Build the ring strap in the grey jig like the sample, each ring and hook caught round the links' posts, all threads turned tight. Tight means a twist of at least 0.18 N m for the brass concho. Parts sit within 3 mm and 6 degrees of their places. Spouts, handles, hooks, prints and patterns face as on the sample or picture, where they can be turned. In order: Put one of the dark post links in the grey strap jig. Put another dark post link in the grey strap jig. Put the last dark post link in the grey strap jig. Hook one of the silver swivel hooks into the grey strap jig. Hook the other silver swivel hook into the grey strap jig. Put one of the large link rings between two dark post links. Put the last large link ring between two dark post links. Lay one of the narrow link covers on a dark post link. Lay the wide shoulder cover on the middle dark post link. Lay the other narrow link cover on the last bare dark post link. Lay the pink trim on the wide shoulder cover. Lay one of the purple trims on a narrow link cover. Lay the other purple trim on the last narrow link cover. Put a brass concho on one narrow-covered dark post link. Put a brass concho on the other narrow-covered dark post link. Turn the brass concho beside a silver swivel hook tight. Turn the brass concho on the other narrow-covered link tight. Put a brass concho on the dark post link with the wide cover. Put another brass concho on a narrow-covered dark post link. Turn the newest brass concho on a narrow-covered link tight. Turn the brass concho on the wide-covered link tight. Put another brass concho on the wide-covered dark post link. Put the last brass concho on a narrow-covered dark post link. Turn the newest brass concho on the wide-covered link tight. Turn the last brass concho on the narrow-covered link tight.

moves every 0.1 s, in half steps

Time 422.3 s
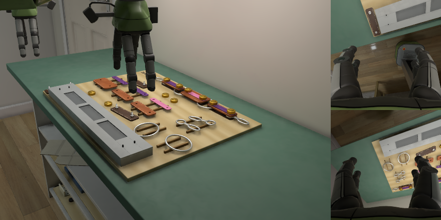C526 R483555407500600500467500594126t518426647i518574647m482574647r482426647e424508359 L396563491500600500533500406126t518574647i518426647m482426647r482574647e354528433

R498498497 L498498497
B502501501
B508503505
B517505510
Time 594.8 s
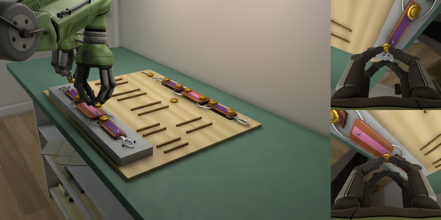C526 R453586441496598480599500483008t518491647i518515648m482506645r482495646e430528381 L421586492489599505460501408009t518512647i518487647m482493646r482504646e362547456

R499498484499472498500 L476502475498470501500
R498500494498488501500t500511495i500483493m500488495r500512494 L492502491
R502502499t500508497i500488495m500493497r500507497
R500500500500500500500t500506498i500490496m500495498r500505498 L500500500
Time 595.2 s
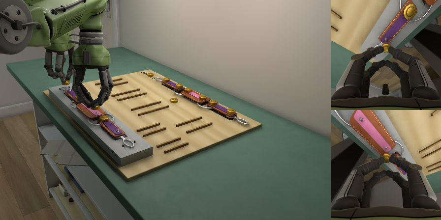C526 R453586439499598479600500496008t518491647i518515648m482506646r482495646e429525380 L418586488489599503473500404009t518512647i518487647m482493646r482504646e359546454

R500500500 L499498498501500502500
hold
hold
hold
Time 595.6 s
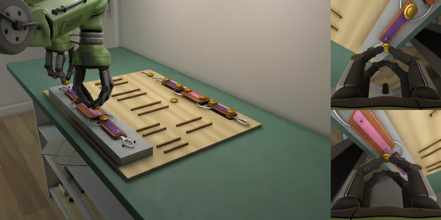C526 R454586439499598479600500496008t518491647i518515647m482507646r482494646e429525379 L418586488488599504473500404009t518512647i518487647m482493646r482504646e359545454

L500500500
hold
hold
hold
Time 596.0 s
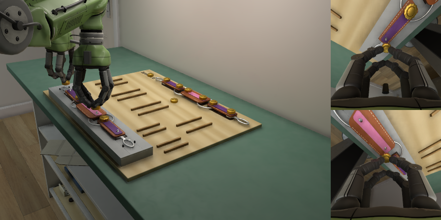C526 R454586439499598479600500496008t518491647i518515647m482507646r482494646e429525379 L418586489488599504473500404009t518512647i518487647m482493646r482504646e359545454

R499502506500496500500 L505504497499488498500
R499508513500492500500 L513508494499476498500
R499510513500490500500 L513510494500476500500
R500510510 L509510496500484500500
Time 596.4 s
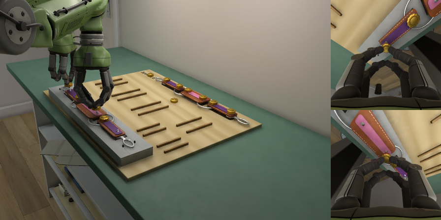C526 R453587441500598479600500500008t518491647i518515647m482507646r482494646e430525381 L420588488488599502485500401009t518512647i518487647m482493646r482504646e360546455

R499512506500496500500 L505512497500488500500
R498512504500496500500 L503510498502490499500
L501506497
R498504501 L501504497
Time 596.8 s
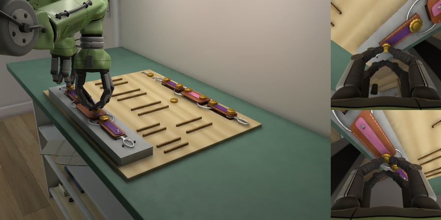C526 R453590443501598479600500503008t518491647i518515647m482507646r482494646e430526382 L421590487488599502491501400009t518512647i518487647m482493646r482504646e361548455

R499504498 L499504498
R499506498 L500506500
L500504500
R500504500 L499504498
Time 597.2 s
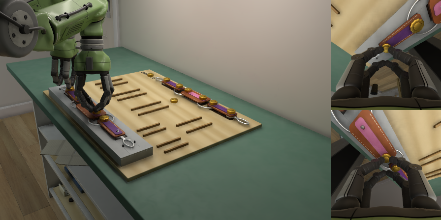C526 R453591443501598479600500503008t518491647i518515647m482507646r482494646e430527382 L421591487488599502491500400009t518512647i518487647m482493646r482504646e361548455

hold
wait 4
R499500498
R499500498500504500500 L500500500500504500500
R497500499500524500500 L501500502500524500500
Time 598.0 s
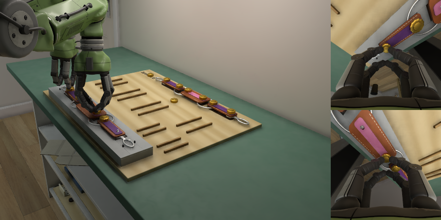C526 R453591443501598479600500502008t518490647i518515647m482507646r482494646e430527382 L421591487488599502490501400009t518512647i518487647m482493646r482504646e360549455

R494500499500548500500 L501500504500550500500
R492500503500580500500 L506500508500582500500
R491500504500606500500 L507500510500608500500
R492500506500618500500t501507497i500489496m500494497r500507497 L511500509500620500500
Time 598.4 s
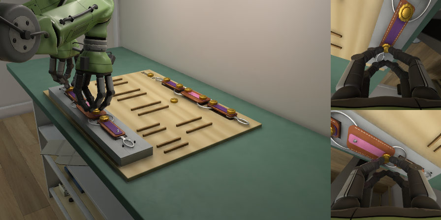C526 R452591443490598482587500452008t518490647i518515647m482507646r482494646e430530383 L422591489491599507441500419009t518512647i518487647m482493646r482504646e359548455

R493500507500618500500t501509496i500488495m500492496r500508496 L513500508500622500500
R494500509500620500500t501510495i500486494m500490495r500510495 L515500504500622500500
R497500509500620500500t501511495i500484494m500489495r500511495 L516500501502622499500
R500500510500620500500t500512494i500482492m500487494r500513493 L515500497502622499500
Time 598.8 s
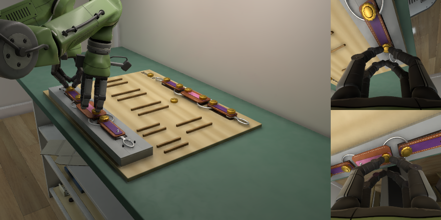C526 R450591446480598496521500402008t518491647i518515647m482506645r482495646e429536380 L425591491500599512400500494009t518512647i518487647m482493646r482504646e356547454

R502500511500620500500t500513494i500481492m500486493r500514493 L515500494502622499500
R504500509500620500500 L513500491501622502500
R506500508500620500500 L512500489500622500500
R507500507500620500500 L510500486500622500500
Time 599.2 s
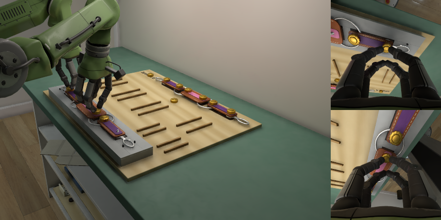C526 R451591448483598512440500420008t518491647i518515647m482506645r482495645e426542373 L428591489509599508431500573009t518512647i518487647m482493646r482504646e354546452

R509500506500620500500 L506500484500622500500
R511500502500620500500 L503500483502624499500
R512500499500622500500 L500500483500624500500
R511500498500622500500 L496500483500622500500
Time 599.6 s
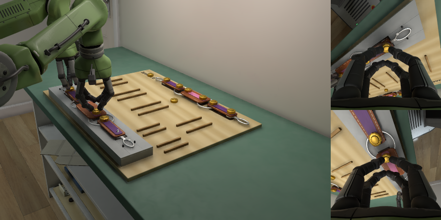C526 R453591449497598520402500482008t518491647i518515647m482506645r482495645e424544367 L429591486512599500501500600009t519512647i518488647m482493646r482504646e354544451

R511500498501620502500 L494500485500622500500
R511500495501620502500 L491500487500622500500
R509500492500620500500 L488500489500622500500
R506500488500620500500 L487500492500622500500
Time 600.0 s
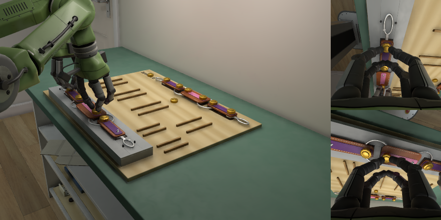C526 R456591448515598515429500571008t518491647i518515647m482506645r482495645e425545367 L427591483507599490584500555009t519512647i518487647m482493646r482504646e356542452

R504500488500620500500 L485500496500622500500
R502500489500622500500 L484500499500624500500
R499500488500620500500 L487500502500624500500
R496500488500620500500 L486500505500624500500
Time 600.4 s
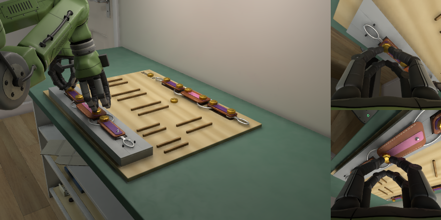C526 R457591446521598501497500600008t518491647i518515647m482506645r482495645e428547373 L424592483498599488598500481009t519512647i518487647m482493646r482504646e358538453

R495500489500620500500 L488500508500624500500
R493500490500620500500 L491500511500622500500
R492500491500614500500 L494500512500618500500
R491500494501594502500 L497500509500598500500
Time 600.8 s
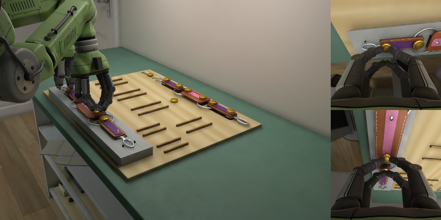C526 R455591443513598483580500560008t518491647i518515647m482506645r482495645e429547380 L421592485489599495539500408009t518512647i518487648m482493646r482504646e359534454

R493500497501570502500 L498500508500572500500t500487494i500520491r500486493
R496498498500540500500t501508496i500486494m500492496r500508496 L499500503500542500500t500491495i500514493m500508495r500492495
R499498498500516500500t501499498i500495497m500503499r500496499 L500498500500518500500t500499498i500504497m500498499r500504499
R499498498500504500500t501493499i500502499m500510501r500489501 Lt500505500i500497499m500490501r500512501
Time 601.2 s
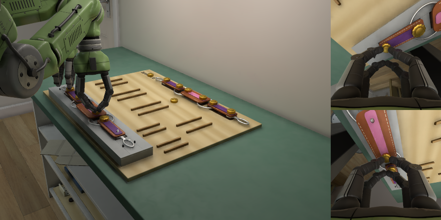C526 R454591443507598480595500531008t518490647i518515647m482506645r482495646e430546382 L421592487488599500506500400009t518512647i518487647m482493645r482505646e359532454

Rt500492500i500503500m500511502r500489502 Lt500506500i500495499r500512501
Rm500508502r500491502 Li500495500m500492501
L499500498502500499500t500502500
Rt500499500r500498500
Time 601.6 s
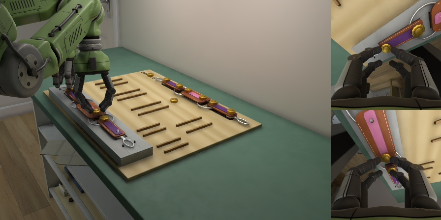C526 R454591443506598480596500530019t518482647i518517647m482517647r482483647e430545382 L421591487488599500505500400019t518518647i518483646m482483646r482517646e359532454

Rt500501500
Rt500501500
hold
R500500500
L500500500
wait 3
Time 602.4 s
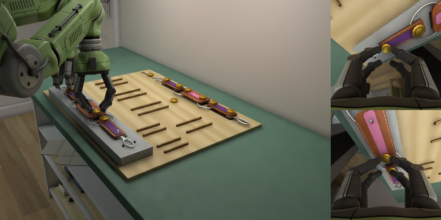C526 R454591443506598480595500530018t518483647i518517647m482517647r482483647e430545383 L421592487488599500505501400019t518518647i518482646m482483646r482517646e359532454

R502498499500476500500 L498498497498476501500
R504498499500448500500 L498496494498448501500
R508498502500418500500e497504492 L502496489500416500500e502494499
R508500504500394500500 L504498485502394499500
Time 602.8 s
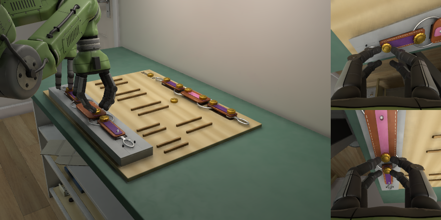C526 R456591443512598483581500559018t518483647i518517647m482517647r482483647e429546381 L421591486489599495537500407019t518518647i518482646m482483646r482517646e359532454

R507500507500382500500 L507500485500382500500
R506500508500380500500 L511500488500378500500
R504498512500380500500 L513498491500376500500
R501500512500380500500 L514498493500378500500
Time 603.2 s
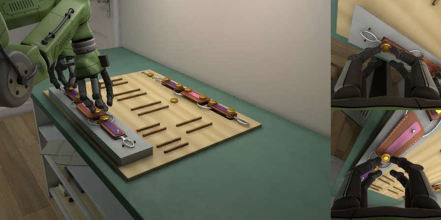C526 R457591446520598498508501600018t518483647i518517647m482517647r482483647e428547374 L423591483496599489595500468019t518518647i518482646m482483646r482517646e359536453

R498500511502380499500 L515500497500378500500
R495500511502380499500 L516500501500378500500
R492498510500380500500 L513498505500378500500
R491498508500380500500 L513498508500378500500
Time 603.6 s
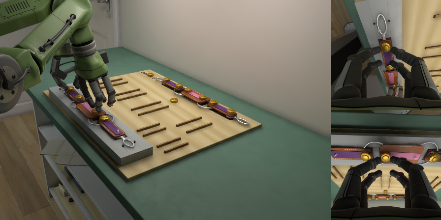C526 R456591449515598514429500571018t518483647i518517647m482517647r482482647e426546368 L427591483506599490586500552019t518518647i518482646m482483646r482517646e357540452

R489500505500380500500 L510500510500378500500
R488500504500380500500 L508500512500378500500
R487500502500380500500 L505500514500378500500
R487498499500378500500 L501500516500378500500
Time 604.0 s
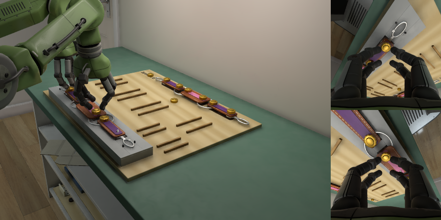C526 R453591450499598520400500494018t518483647i518517647m482517647r482482647e424544368 L429591486512599498516500599019t518518647i518482646m482483646r482517646e355543451

R487500495500378500500 L499500516500378500500
R488500494500378500500 L495500513500378500500
R490500490500378500500 L491500511500378500500
R492498488500378500500 L488500511500378500500
